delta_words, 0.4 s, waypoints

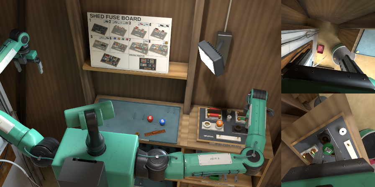R 566 1301 1104, -1 100 0, -49 -1 -87, 33. L -606 1045 1276, 0 100 0, 99 0 -15, 110. Base. Camera 1387, -1 69 72, 100 2 0

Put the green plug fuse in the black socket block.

R right 20 down 2 near 4 cw 1 tipright 1 close 33 L right 0 B500500500
